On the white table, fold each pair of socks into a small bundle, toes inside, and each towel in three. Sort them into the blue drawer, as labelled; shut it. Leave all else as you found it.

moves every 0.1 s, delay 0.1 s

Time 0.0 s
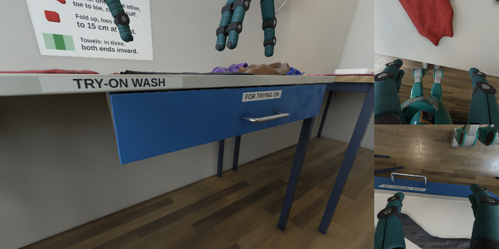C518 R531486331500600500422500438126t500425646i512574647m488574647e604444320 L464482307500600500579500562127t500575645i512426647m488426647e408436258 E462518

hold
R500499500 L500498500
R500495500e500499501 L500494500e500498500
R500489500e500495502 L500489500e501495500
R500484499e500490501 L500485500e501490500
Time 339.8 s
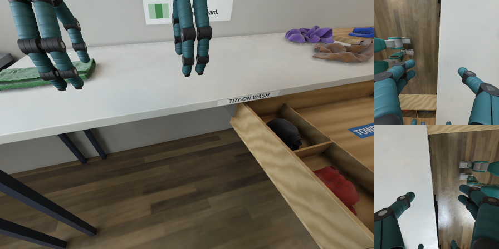C543 R502525326499600500525500403087t500447645i512552646m488552647e573473306 L456525314499600500475499597086t500552645i512450647m488449647e403461261 E486543

B517528501
B519530500
B520532500
B521534500
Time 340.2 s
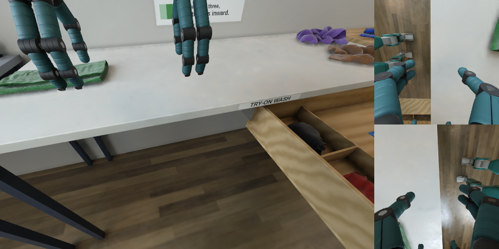C543 R502525326499600500525500403087t500447645i512552646m488552647e575473305 L456525314499600500475500597086t500552645i512450647m488449647e405461260 E486543

B522536500
B523538500
B523538500
B524539500
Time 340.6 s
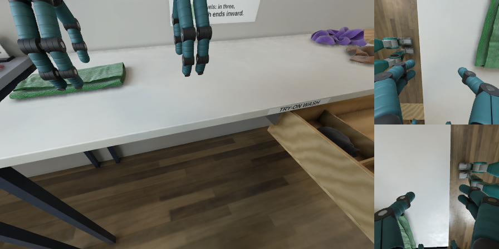C543 R502525326500600500525500403087t500447645i512552646m488552647e575473305 L456525314500600500475500597086t500552645i512450647m488449647e406461260 E486543

B524539501
B523538501
B523537500
B522536500
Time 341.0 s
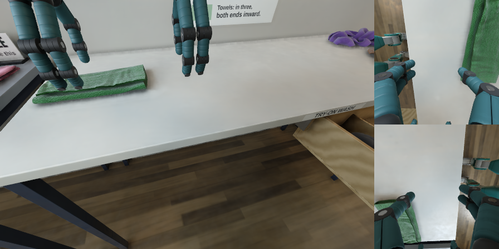C543 R502525326500600500525500403087t500447645i512552646m488552647e573473305 L456525314500600500475500597086t500552645i512450647m488449647e403461261 E486543

B521535500
B521534500
B520532500
B518529500
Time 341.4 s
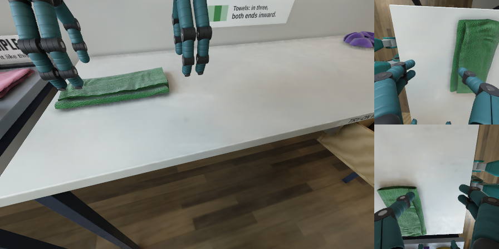C543 R502525326500600500525500403087t500447645i512552646m488552647e575473305 L456525314500600500475500597086t500552645i512450647m488449647e405461260 E486543

B516525500
B514522501
B512520501
B510517500
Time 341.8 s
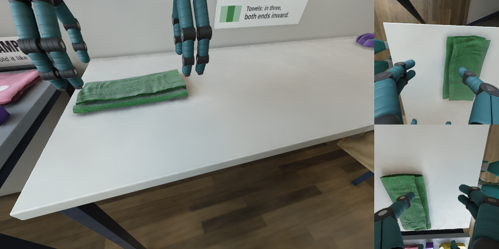C543 R502525326500600500525500403087t500447645i512552646m488552647e573473305 L456525314500600500475500597086t500552645i512450647m488449647e403461261 E486543

B507513500
B505509500
B503505500
hold
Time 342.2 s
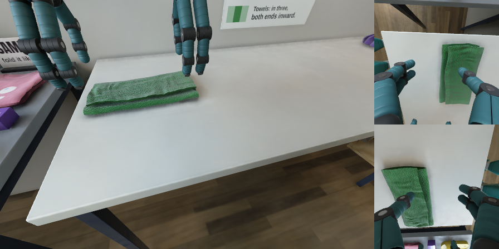C543 R502525326500600500525500403087t500447645i512552646m488552647e573473305 L456525314500600500475500597086t500552645i512450647m488449647e403461261 E486543

hold
hold
hold
hold
E504499
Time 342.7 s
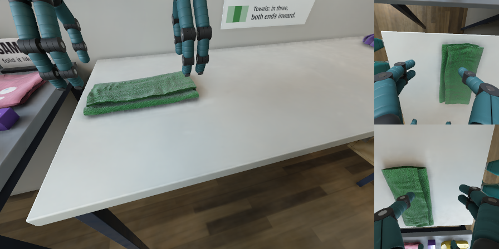C543 R502525326500600500525500403087t500447645i512552646m488552647e573473305 L456525314500600500475500597086t500552645i512450647m488449647e403461261 E486543

E521495
E544491
E558488
E551490
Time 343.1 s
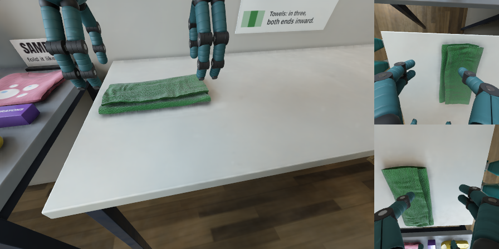C541 R519526324499600500508500400087t500447645i512552646m488552647e585474292 L471526321500600500492500600086t500552645i512450647m488449647e410462277 E496541

hold
hold
hold
hold
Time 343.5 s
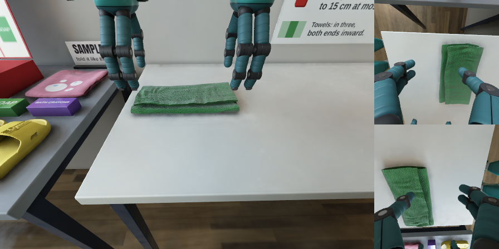C540 R526526323499600500500500400087t500447645i512552646m488552647e589474285 L478526323500600500500500600086t500552645i512450647m488449647e414462284 E500540

hold
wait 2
R499504507501500500500t500507500i500494500m500492500 L501504505501500500500t500493500i500508500m500508500
R498509514503499500500t500510500m500489500 L501509511503499500500i500509500m500510500
R498514518504499500500i500494500m500495500 L501513514503499500500i500504500
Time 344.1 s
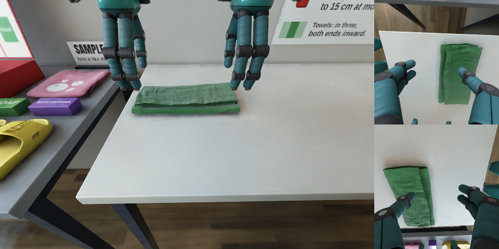C540 R525528326499600502501502400077t500452645i512548646m488546647e588475285 L479528325500600502499498600076t500548645i512455647m488454647e415463284 E500540

R499516520504499500500i500494500m500495500 L502515516504499500500t500498500i500504500
R498519520505499500500t500498500i500494500 L502519515505499500500
R498522518506499500500t500498500 L502522514506499500500t500499500
R498524513506498500500t500499500i500499501m500499500 L501523510506498500500t500497500
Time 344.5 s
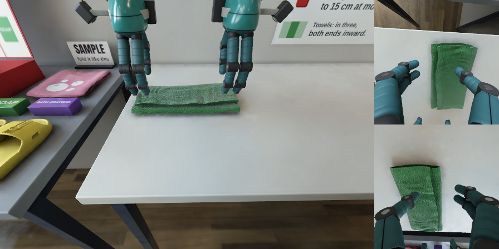C540 R525536334500600509502509400070t500455645i512542646m488542647e585478286 L479536332499600509498491600071t500546645i512458647m488458647e417468285 E500540

R499524508505498500500t500505500i500498501m500497500 L501523506505498500500t500501500
R500524504504499500500t500503500i500499500m500499500 L500523503503499500500t500496500i500503500m500504500
R500522501t500504500i500496500m500497500 L500522501502500500500t500498500i500501500m500501500
R500520500t500501500i500500499m500501500 L500520500t500495500i500503500m500503500
